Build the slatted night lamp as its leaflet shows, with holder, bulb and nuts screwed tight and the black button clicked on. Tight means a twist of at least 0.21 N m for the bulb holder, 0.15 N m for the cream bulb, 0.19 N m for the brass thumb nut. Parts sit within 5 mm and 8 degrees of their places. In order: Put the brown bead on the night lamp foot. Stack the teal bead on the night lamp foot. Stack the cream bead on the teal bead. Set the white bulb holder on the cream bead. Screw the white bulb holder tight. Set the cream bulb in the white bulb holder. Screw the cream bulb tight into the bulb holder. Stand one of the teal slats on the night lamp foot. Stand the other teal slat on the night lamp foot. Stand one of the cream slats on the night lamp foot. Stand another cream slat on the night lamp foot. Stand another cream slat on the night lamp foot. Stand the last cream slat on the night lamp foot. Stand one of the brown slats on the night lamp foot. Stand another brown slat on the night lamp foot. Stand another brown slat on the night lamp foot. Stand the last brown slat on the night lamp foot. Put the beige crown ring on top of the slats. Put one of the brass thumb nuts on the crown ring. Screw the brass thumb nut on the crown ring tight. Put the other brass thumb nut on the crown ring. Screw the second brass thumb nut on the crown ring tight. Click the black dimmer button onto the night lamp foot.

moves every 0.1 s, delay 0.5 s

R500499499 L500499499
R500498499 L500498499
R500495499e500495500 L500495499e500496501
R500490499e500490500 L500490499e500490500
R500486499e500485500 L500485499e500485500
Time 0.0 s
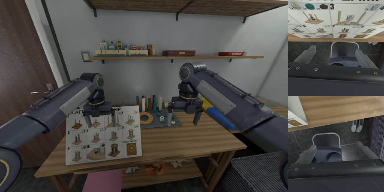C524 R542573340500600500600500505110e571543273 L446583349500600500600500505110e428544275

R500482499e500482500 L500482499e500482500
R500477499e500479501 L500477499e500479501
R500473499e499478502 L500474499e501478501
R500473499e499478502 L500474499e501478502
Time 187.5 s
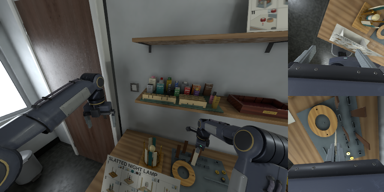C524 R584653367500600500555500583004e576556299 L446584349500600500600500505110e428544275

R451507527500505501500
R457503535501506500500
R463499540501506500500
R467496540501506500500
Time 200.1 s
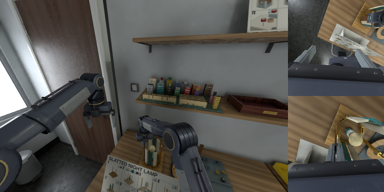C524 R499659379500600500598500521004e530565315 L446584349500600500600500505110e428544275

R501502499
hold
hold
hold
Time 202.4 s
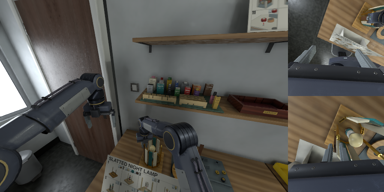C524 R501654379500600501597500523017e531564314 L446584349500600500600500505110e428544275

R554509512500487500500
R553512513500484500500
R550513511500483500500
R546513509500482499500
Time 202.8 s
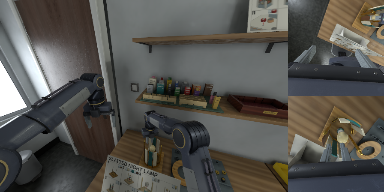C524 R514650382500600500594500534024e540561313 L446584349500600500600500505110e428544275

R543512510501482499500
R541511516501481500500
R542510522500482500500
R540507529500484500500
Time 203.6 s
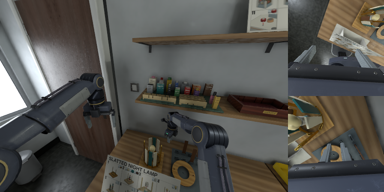C524 R554660394500600500566500575024e561571321 L446584349500600500600500505110e428544275

R535490483500487499500
R530490474500488499500
R524494473500490500500
R515501480501493500500
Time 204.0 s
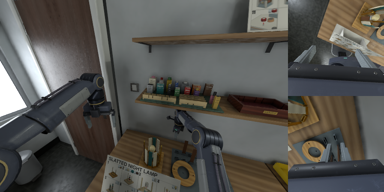C524 R570659405499600500550500587024e567584328 L446584349500600500600500505110e428544275

R509507487500496500500
R503506494
hold
hold
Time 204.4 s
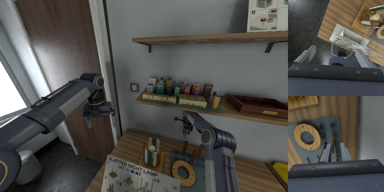C524 R583656397500600500534500594024e574577321 L446584349500600500600500505110e428544275

hold
hold
hold
R499499499
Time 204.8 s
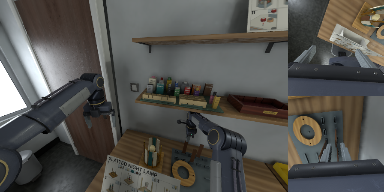C524 R586659393500600500531500595024e576575319 L446584349500600500600500505110e428544275

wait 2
R499501498
R499509499
R499516499
R499518499
R500513499501500500476
R500507499
R500503499
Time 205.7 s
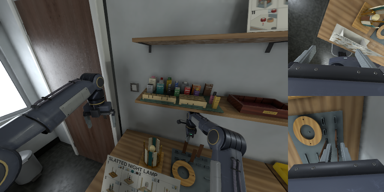C524 R585659393500600500531500595024e576576320 L446584349500600500600500505110e428544275

hold
hold
hold
hold
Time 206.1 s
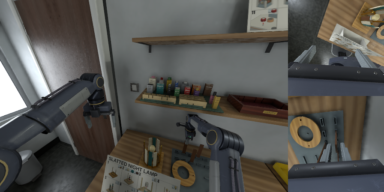C524 R585666393500600500531500595023e577578321 L446584349500600500600500505110e428544275

R499487499
R499476501
R497475509500498500500
R494483519500495500500
R485492525500493500500
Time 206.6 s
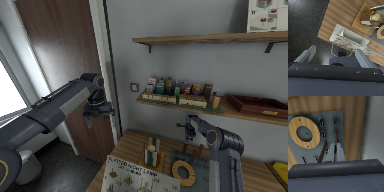C524 R585666394500600500531500595004e577578321 L446584349500600500600500505110e428544275

R474496527500491500500
R460497520500489499500
R449496512501487499500
R444496504501487500500
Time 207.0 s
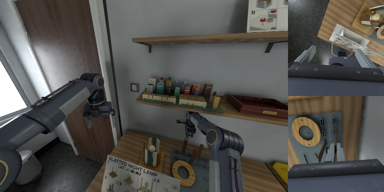C524 R584658398500600500528500596004e575579322 L446584349500600500600500505110e428544275

R442497500500487501500
R442497498500487500500
R441497497500486500500
R442496497500486500500
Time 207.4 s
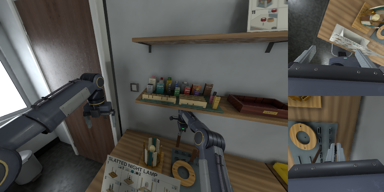C524 R569657407500600500512500599004e566585329 L446584349500600500600500505110e428544275

R444495497500487501500
R444493498500487501500
R444492499500486500500
R449495496500484500500
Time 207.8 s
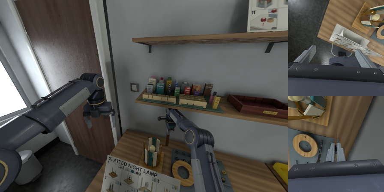C524 R544656407500600500492500600004e555584330 L446584349500600500600500505110e428544275

R455498492500482500500
R466499488501481500500
R474499484501481500500
R486494479500482501500
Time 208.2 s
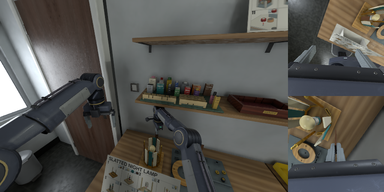C524 R520653406500600500473500596004e543587331 L446584349500600500600500505110e428544275

R495492477500484501500
R500499482500488500500
R502509489500493500500
R502509495499497500500
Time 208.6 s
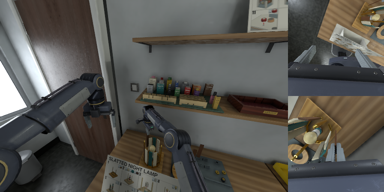C524 R504653402500600500447500585004e536585330 L446584349500600500600500505110e428544275

hold
R501500499
hold
hold
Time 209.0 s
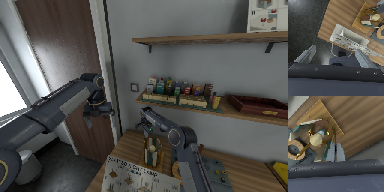C524 R503654395500600500433500574004e539579327 L446584349500600500600500505110e428544275

hold
R501499499
hold
R502499499
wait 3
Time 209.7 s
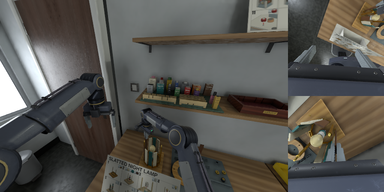C524 R504654395500600500433500574004e539579327 L446584349500600500600500505110e428544275

R500500498
R501501496
R501502495
R501503497
R501504498
R501505499
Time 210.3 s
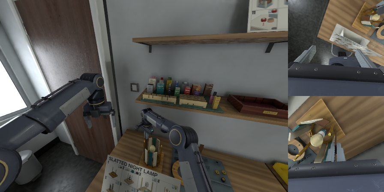C524 R504654395500600500433500574004e540579327 L446584349500600500600500505110e428544275

R500505499
R500505499
R500505499
R500504499
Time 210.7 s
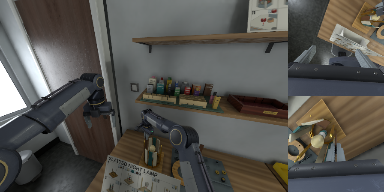C524 R504656394500600500433500574004e540578327 L446584349500600500600500505110e428544275

R500504499
R500505498
R500505498
R500505499
